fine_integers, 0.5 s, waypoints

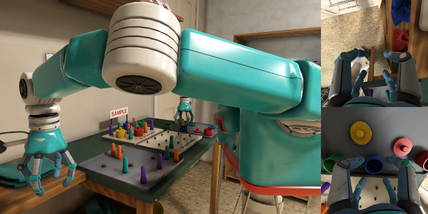R 245 -579 60, 0 0 -100, -38 92 0, 63, tips 0 -39 123, 38 0 123, 0 38 123, -38 0 123. L 575 244 112, 0 0 -100, 99 13 0, 60, tips 0 37 123, 37 0 123, 0 -37 123, -37 0 123. Base. Camera 289 676 363, 8 -98 -16, -100 -8 1
24461,-57901,5965,-6118,30761,26,6339,0,-3859,12336,3819,0,12295,0,3820,12295,-3820,0,12295,57536,24438,11203,-20692,-23637,-100,5978,0,3656,12322,3656,0,12292,0,-3661,12311,-3665,0,12320,0,0,0

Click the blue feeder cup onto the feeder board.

24706,-57845,3244,-6265,30803,-65,5866,0,-3359,12336,3419,0,12295,0,3420,12295,-3420,0,12295,57578,24339,11253,-20547,-23659,-83,5998,0,3727,12328,3726,0,12324,0,-3671,12305,-3674,0,12314,3,-4,9
